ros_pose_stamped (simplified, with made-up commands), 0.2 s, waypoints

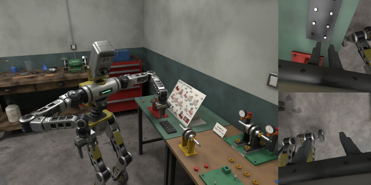R 330 -321 132, 0 0 -100, 0 -100 0, 70. L 340 375 77, 0 0 -100, -48 -88 0, 19. Base. Camera 1132 -723 850, -64 67 -39, 73 69 -2
right_pose: {position: {x: 0.3297, y: -0.3207, z: 0.1320}, orientation: {x: -1.000, y: 0.000, z: -0.001, w: 0.002}}
right_gripper: {position: 0.0700}
left_pose: {position: {x: 0.3403, y: 0.3746, z: 0.0771}, orientation: {x: 0.969, y: -0.248, z: -0.002, w: 0.000}}
left_gripper: {position: 0.0188}
base: {forward: 0.0000, left: 0.0000, turn_left: 0.000}

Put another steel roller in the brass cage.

right_pose: {position: {x: 0.3297, y: -0.3208, z: 0.1319}, orientation: {x: -1.000, y: 0.001, z: -0.001, w: 0.002}}
left_pose: {position: {x: 0.3404, y: 0.3745, z: 0.0589}, orientation: {x: 0.969, y: -0.249, z: -0.001, w: 0.000}}
left_gripper: {position: 0.0193}
base: {forward: 0.0001, left: 0.0000, turn_left: 0.000}
